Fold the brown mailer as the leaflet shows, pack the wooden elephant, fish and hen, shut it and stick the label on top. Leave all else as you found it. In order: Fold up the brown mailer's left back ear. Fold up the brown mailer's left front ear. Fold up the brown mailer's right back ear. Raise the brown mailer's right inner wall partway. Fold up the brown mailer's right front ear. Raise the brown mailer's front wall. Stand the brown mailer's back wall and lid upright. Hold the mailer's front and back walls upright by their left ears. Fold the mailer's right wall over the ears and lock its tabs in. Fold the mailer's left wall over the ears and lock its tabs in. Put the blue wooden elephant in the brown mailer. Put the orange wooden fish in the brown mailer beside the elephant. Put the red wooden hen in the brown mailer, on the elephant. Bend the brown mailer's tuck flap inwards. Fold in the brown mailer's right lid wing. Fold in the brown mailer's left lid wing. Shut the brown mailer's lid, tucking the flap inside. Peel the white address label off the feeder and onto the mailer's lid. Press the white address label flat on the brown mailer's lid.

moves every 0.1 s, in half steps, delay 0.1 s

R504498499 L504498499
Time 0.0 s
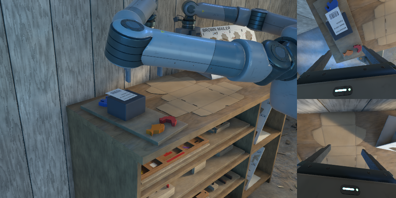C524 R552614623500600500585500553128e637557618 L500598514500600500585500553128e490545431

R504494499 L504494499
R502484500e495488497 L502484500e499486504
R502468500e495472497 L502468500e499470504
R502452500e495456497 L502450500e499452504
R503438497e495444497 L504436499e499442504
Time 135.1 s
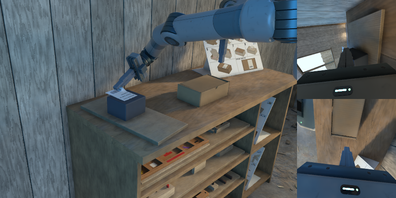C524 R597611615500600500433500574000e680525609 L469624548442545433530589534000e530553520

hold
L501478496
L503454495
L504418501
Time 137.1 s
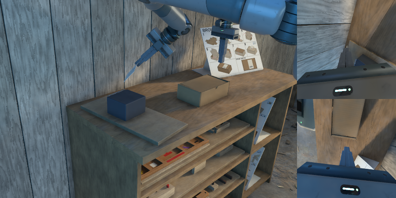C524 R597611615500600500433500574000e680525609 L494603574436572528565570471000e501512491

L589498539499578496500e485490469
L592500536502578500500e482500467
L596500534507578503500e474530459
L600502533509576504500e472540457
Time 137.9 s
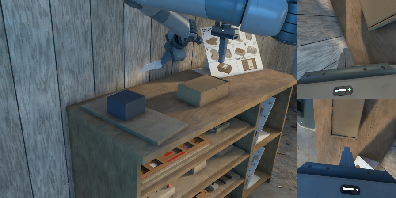C524 R596611615500600500433500574000e680525609 L523604585474568569524574437000e495516481

L616508513525574501500e479560460
L616510506526574498500e481570461
Re492502500 L616510504528574498500e484578465
L616508498530572497500e487592462
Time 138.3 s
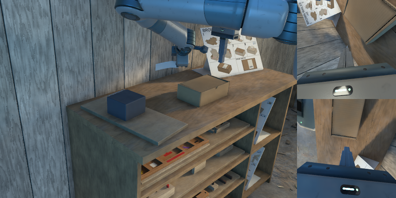C524 R597611615500600500433500574000e680525609 L541605588505558582498582442000e492524475

L617510490534572496500e490610457
L615510482536570494500e498632455
L613514472536570494500
L610514469535568492500
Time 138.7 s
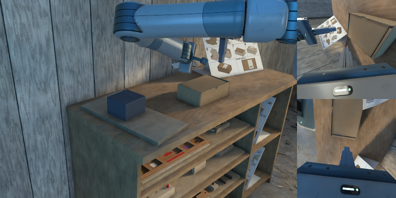C524 R597611615500600500433500574000e680525609 L560606587539542582480591462000e490539469

L607514467535568492500
L587512470531556493500
R502498500 L555508479521536495500
hold
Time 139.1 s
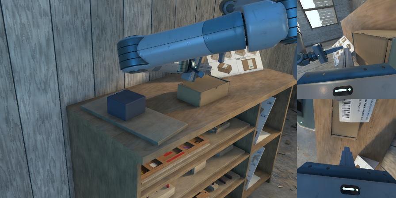C524 R596611615500600500433500574000e680525609 L576609582567527569475596487000e494561464

hold
hold
hold
hold
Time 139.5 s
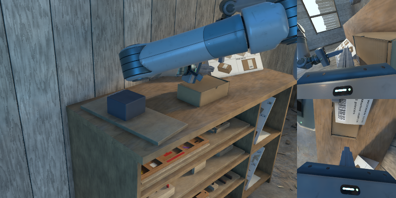C524 R596611615500600500433500574000e680525609 L578609581570524567475596492000e496567463

hold
hold
R504498499 L503498503
hold
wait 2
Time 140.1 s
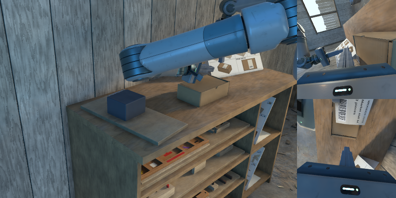C524 R597611616500600500433500574000e680525609 L578609582570524567475596491000e496567463

hold
R481502478 L505512495500502500500
R458508460 L508526492500504500500
R440512444 L510540490
R434512437 L508542488500504500500
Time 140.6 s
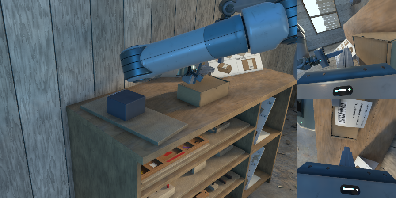C524 R594611613500600500433500574000e678526609 L579611582571524566475596492000e496569463

R434512435500498500500 L509546488500504500500
R434512435 L509544488500506500500
R434514435 L511544487
R437518439e425516478 L509542488
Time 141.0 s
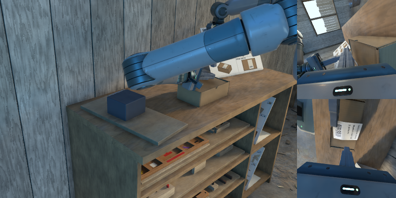C524 R583614604500600500432500574000e667528607 L580618580573524565475597492000e499574463

R448534450e438522479 L508532490
R463552463e451534482
R481562478e466540487
R493564489
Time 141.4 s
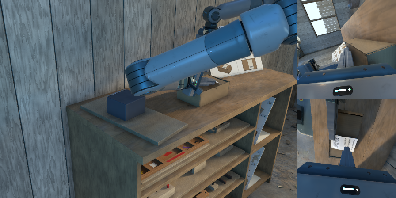C524 R574619595501600500432500574000e656531604 L581624578573524564475597493000e501578462

R499550496
R502538498
R502524500
hold
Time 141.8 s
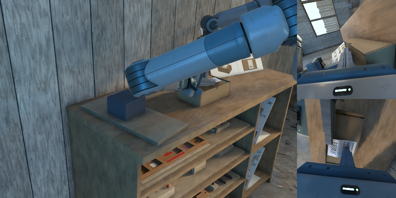C524 R573627594501600500432500574000e654536603 L581624578573524564475596492000e500579462

R502514500
hold
hold
L504490499502502500514
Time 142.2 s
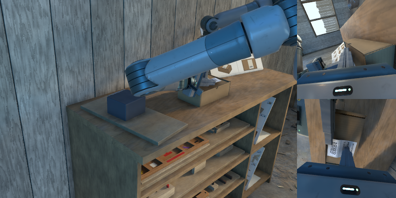C524 R573628594501600500432500574000e654537603 L581624578573525564475596492000e500578462

L507488494
L507488476
L512490452500500500506
L506486435
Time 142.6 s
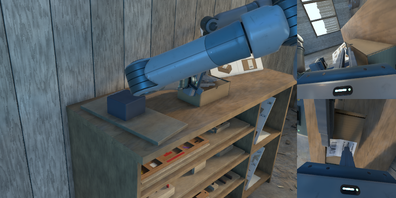C524 R573628594500600500432500574000e654537603 L582623576574524563475597493020e499578460

L493480432500500500510
L475474436
R503506497 L462470441500500500510
R506490492 L455468445
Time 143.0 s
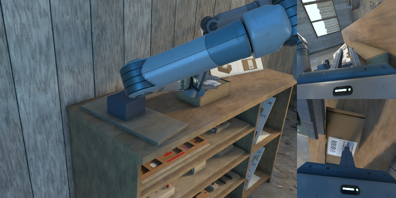C524 R573628594500600501432500574000e654537603 L581620567573524564475596492030e497575452

R512474489500500500540 L455468449
R518466481500500500540 L469476462
R524466478500500500540 L484484477
R522492481500500500525
